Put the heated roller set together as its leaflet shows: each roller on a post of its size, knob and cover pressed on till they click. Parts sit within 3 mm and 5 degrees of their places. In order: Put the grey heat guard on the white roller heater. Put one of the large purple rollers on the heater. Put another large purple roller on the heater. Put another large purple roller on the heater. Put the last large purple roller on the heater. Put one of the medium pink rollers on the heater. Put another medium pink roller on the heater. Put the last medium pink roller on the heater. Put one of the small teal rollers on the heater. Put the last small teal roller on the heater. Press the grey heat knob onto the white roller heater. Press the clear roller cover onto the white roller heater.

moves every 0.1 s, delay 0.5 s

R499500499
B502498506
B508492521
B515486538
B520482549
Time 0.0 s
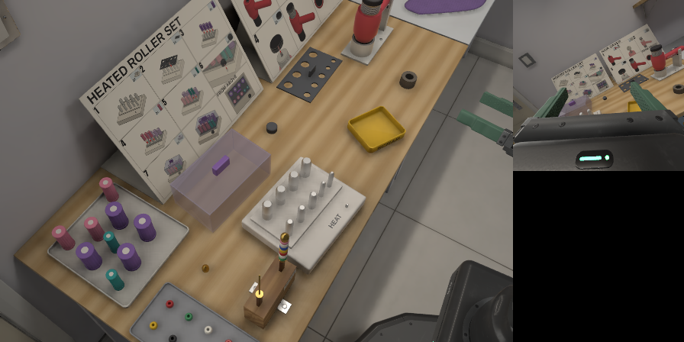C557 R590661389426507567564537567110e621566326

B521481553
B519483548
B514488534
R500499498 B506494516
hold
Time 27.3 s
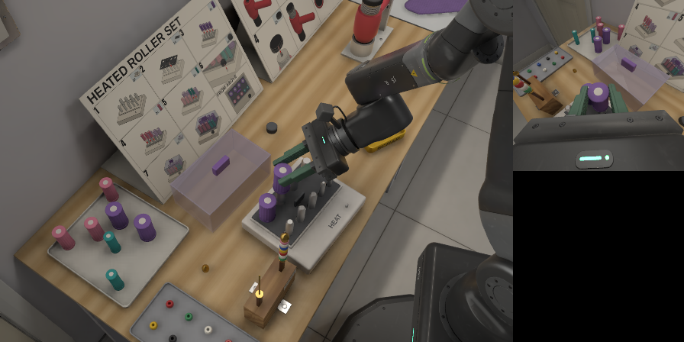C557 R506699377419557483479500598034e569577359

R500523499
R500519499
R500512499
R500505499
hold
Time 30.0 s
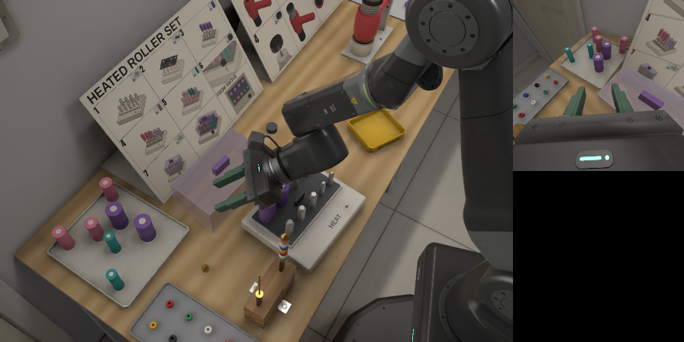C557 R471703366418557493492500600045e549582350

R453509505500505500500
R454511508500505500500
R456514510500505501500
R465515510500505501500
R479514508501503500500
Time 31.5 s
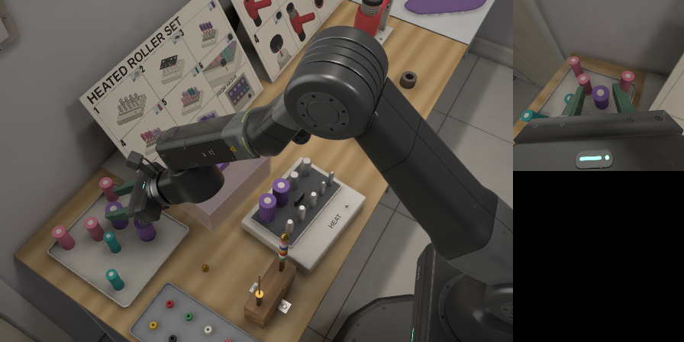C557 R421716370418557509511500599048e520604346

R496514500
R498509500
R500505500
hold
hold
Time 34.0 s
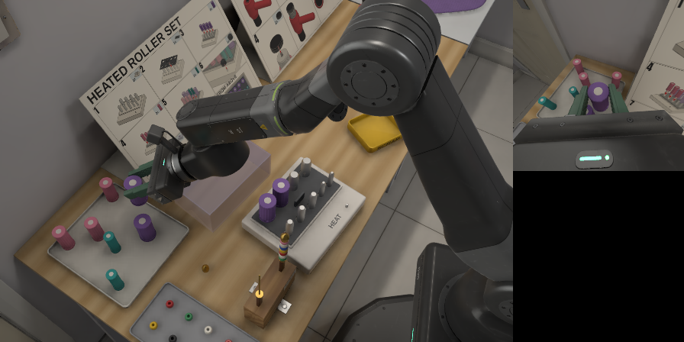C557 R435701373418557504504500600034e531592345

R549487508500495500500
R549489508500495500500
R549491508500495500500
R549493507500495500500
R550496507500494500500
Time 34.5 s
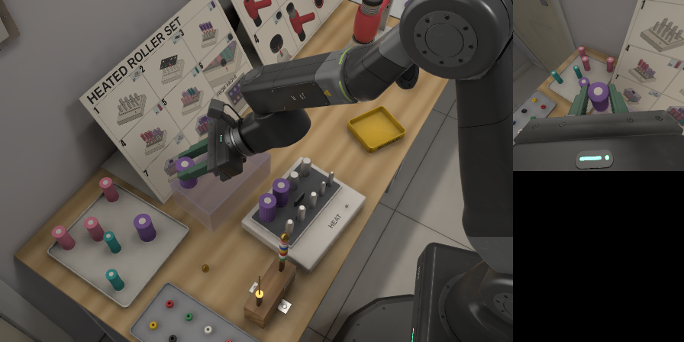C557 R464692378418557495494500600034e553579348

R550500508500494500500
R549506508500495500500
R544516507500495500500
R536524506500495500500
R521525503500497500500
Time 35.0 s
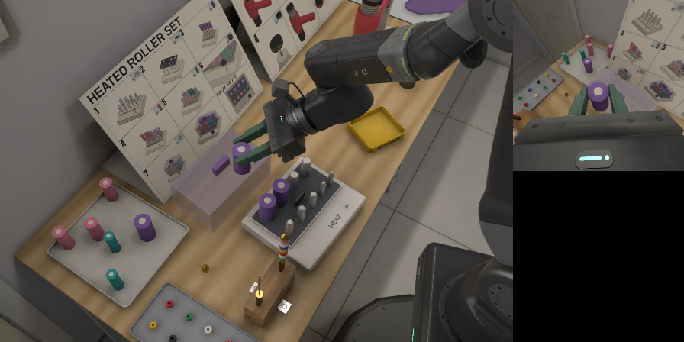C557 R489687382419557488486500599034e565574349

R509520500
R503511499
hold
hold
hold
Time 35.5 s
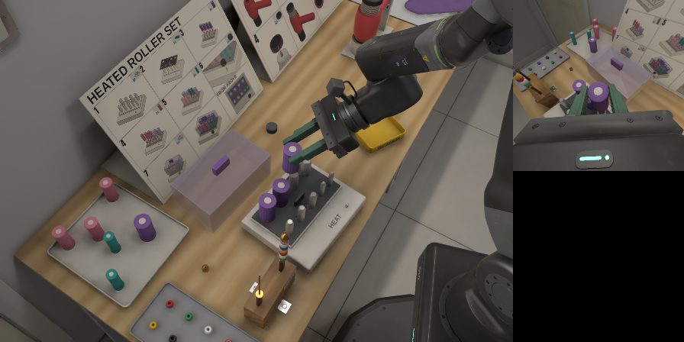C557 R512695386420557480476501597034e573576358

R499504500
R499509500
R499513499
R500516499
R501521499
R500523499
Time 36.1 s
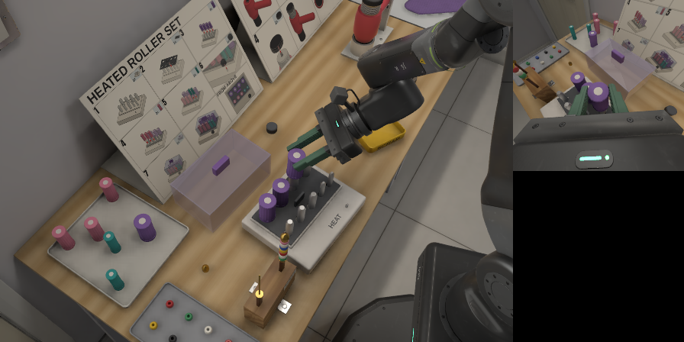C557 R513699386420557480476500597034e572579363

R500518499
R500512499
R500506499501499500500
hold
hold
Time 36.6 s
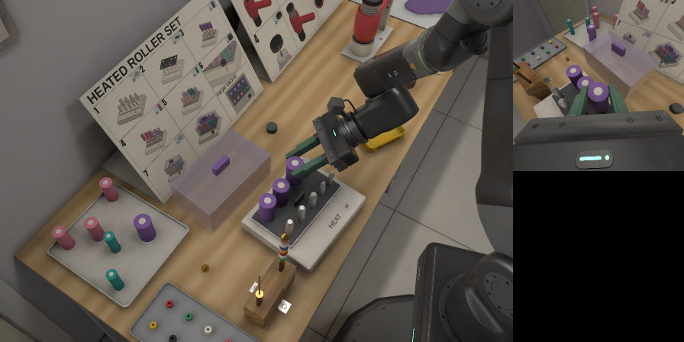C557 R513708387420557480476500597034e569584371

R500500499500500500514
R500500499500500500506
hold
hold
hold
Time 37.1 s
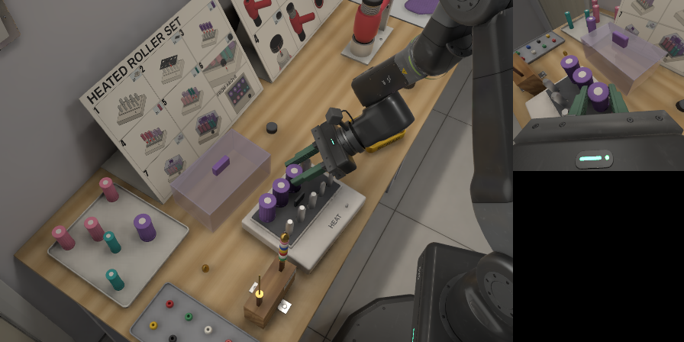C557 R513714387420557479475500597034e567589376

hold
R500495499
R500487499
R491480495
R475476490501501499500
R462480487501501498500
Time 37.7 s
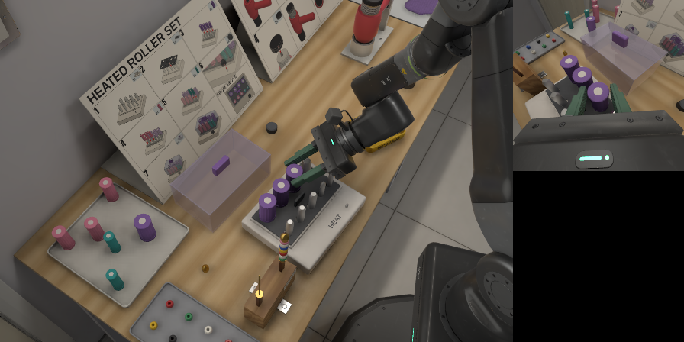C557 R513714387420557479475500597040e567589376

R455488485501501498500
R452494485500501498504
R452497484500501498500
R452500484501501498506
R452503484501501499500
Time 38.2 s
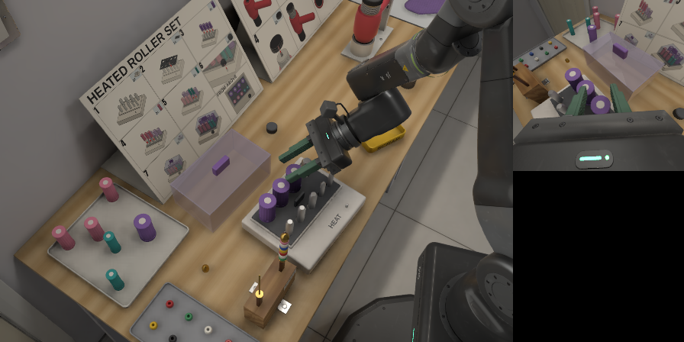C557 R508706385421557480476500597040e567583368

R452505484501502499508
R453506484501502498500
R453507484500501498500
R453509484500501498500
R454512485501501498500
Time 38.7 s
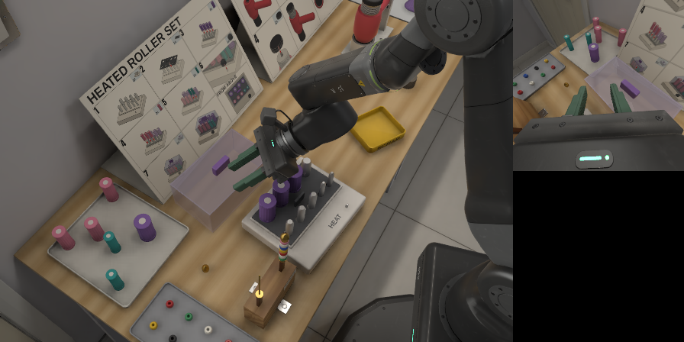C557 R481703377423561482477500597040e554582356

R456514485501501499500
R465516488501501499500
R479515493501501499500
R491510497
R498504499
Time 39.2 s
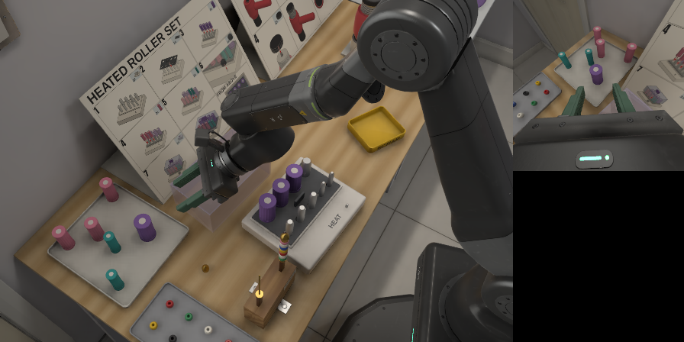C557 R454708368425564484480501598048e538589349

hold
hold
hold
hold
hold
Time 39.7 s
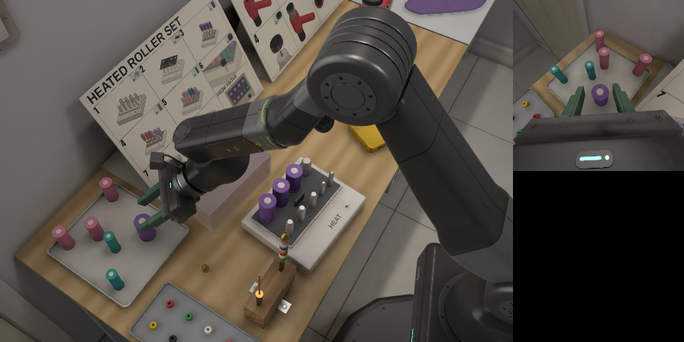C557 R437716363426566486481500598048e526597346

R501499500
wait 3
R499503499
R497508499
R495513499
R494516499
R495514499
R498510499
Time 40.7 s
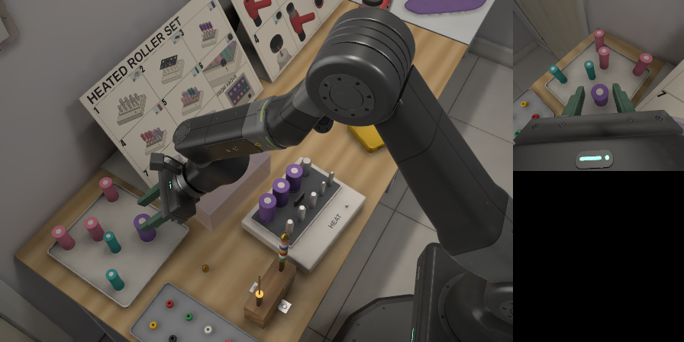C557 R437716363426566486481500598048e526597346

R500504499
hold
hold
R500499500500500500460
R500499500500500500460
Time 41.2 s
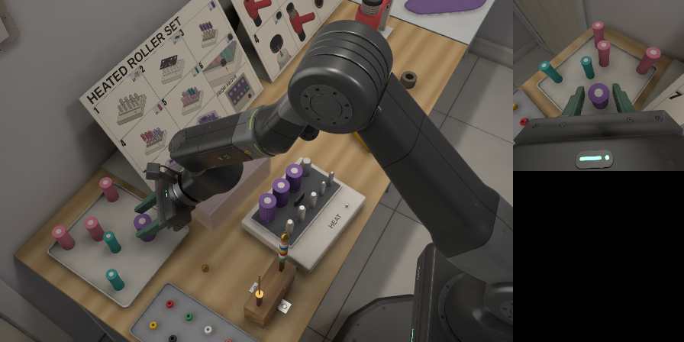C557 R434724363426566486481500598048e521604348

R501499499500500500460
hold
R501499499500500500460
R501500500500500500490
R500498500500500500490
R501490500500500500490
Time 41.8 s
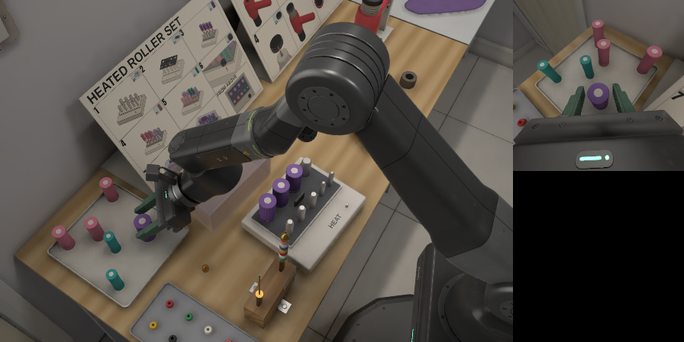C557 R434724363426566486481500598048e520604348

R503480500
R511468503
R520460507
R530460511500499500500
R537465513
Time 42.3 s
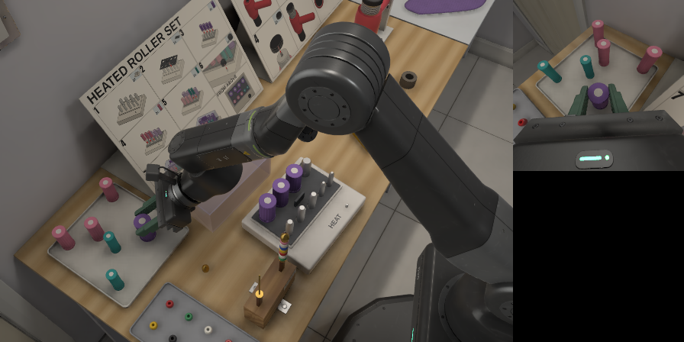C557 R434723363426566486481500598034e521603347

R541470515500498500500
R544474516
R545477517
R546480517500498500500
R547483517
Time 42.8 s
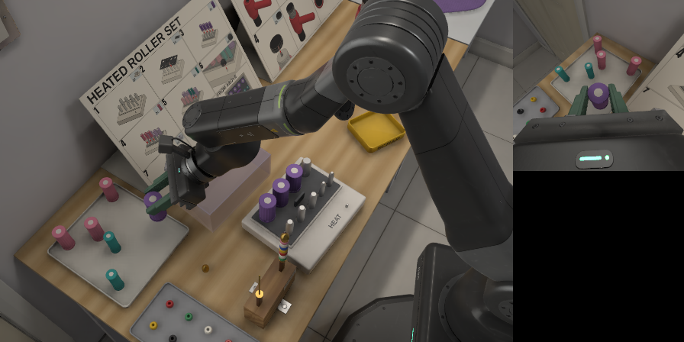C557 R447703367426566485480500598034e536588345

R548485517500498500500
R549487518
R549489518500498499500
R550492518
R550496518500498500500
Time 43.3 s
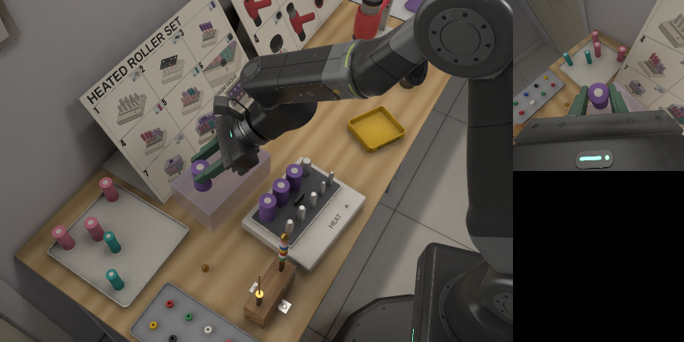C557 R469692376427566483478500597034e552579346

R550502518
R548508518500498500500
R543519516
R536528513
R522527508500499500500
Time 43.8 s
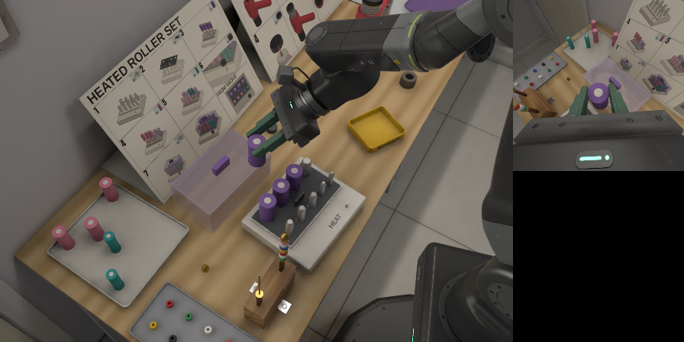C557 R499686387427566481474500597034e570572348

R510521503
R503511500
hold
hold
hold
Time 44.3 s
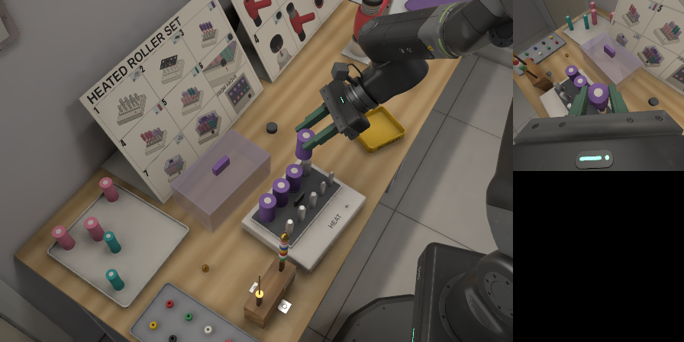C557 R520696395427565479472500596034e575577361

hold
R500500499
R499500499
hold
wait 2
R500504499
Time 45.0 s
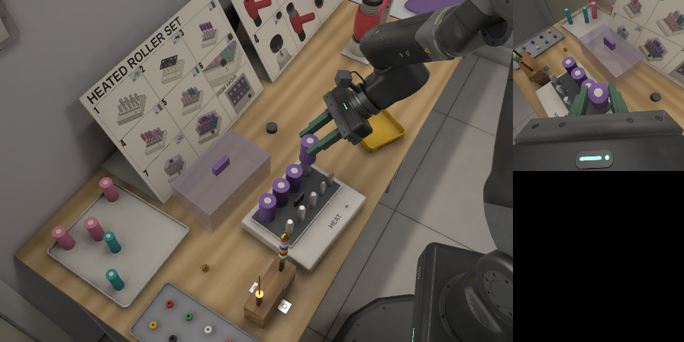C557 R521699395428566479472500596034e575578363

R500509499
R500513499
R500516499
R500520499
R500523499
R500519499
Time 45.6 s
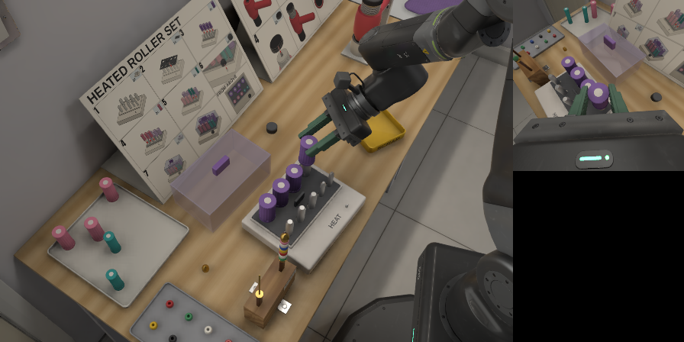C557 R520701395428566479472500596034e574579364

R500512499
R500505499
hold
hold
R500500499500500499514
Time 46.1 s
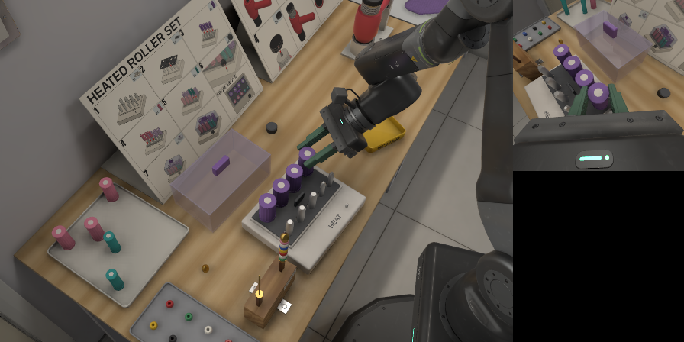C557 R520712395428566479472500596034e571586374

R500500499500500499506
hold
hold
hold
hold
R500494499
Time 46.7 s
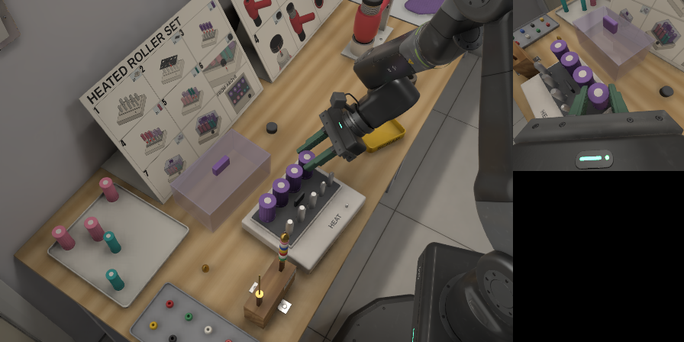C557 R520714395428566479472500596034e570587375

R499486498
R490479492500500501500
R474477482
R462480476500500501500
R456486474
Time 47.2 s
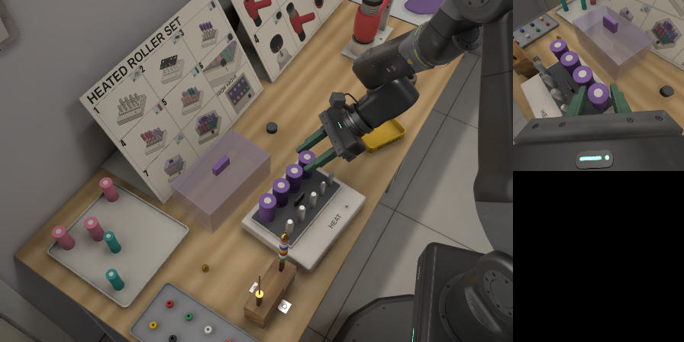C557 R520713396428566479472500596040e570586374

R454491475500500502500
R453492475
R452494476499500502500
R451496478
R451497480500500502500
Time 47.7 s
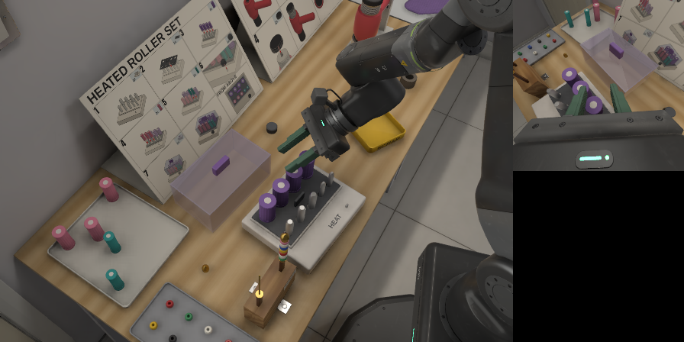C557 R507703388427565479472500596040e567580364

R451497480
R450499481500501502500
R449500483499501502500
R450501484
R450502486500500502500
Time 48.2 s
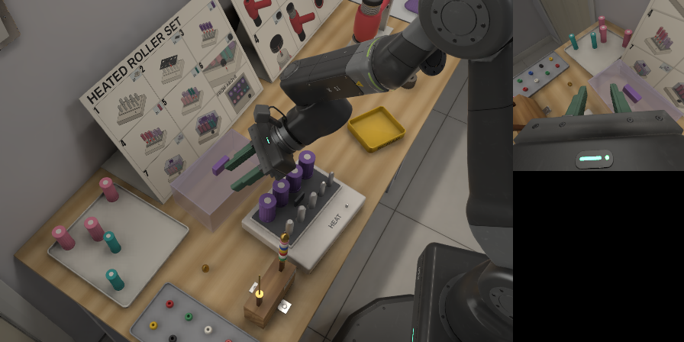C557 R480700375426563478472500596040e555580354

R449503487
R449503488500500502500
R449504489
R449506491500501502500
R449508492
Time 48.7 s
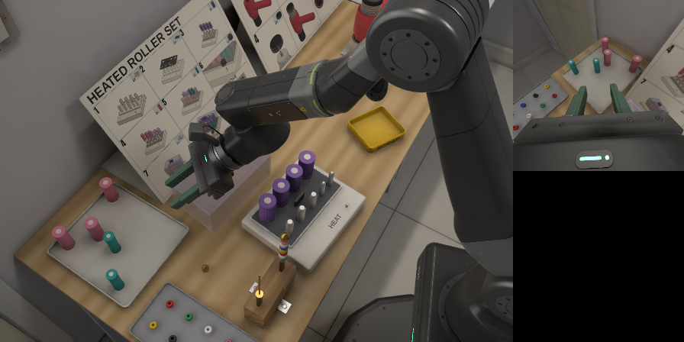C557 R448701365424561478472500596040e538587347

R449510494500500502500
R450513496500500502500
R452518498499501502500
R462520499
R478519501
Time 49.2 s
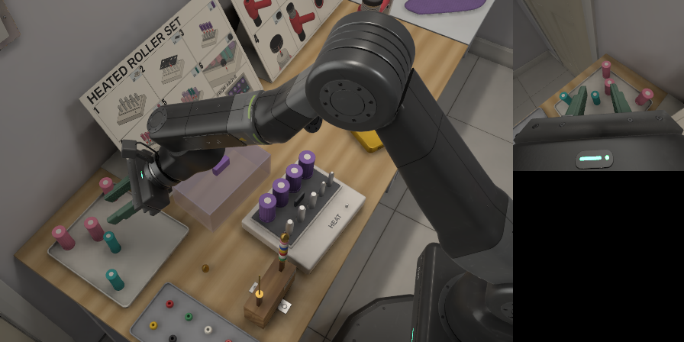C557 R422704359422559478473500596040e525597343

R491513502
R498505502
hold
hold
hold
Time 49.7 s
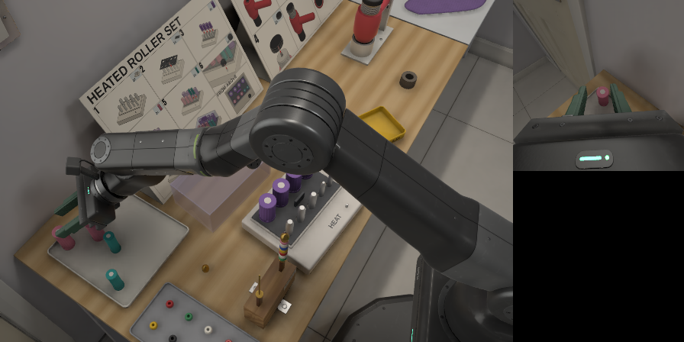C557 R396714357421557477473501596040e508618341

hold
hold
R502499500
hold
hold
R501500500
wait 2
R499503500
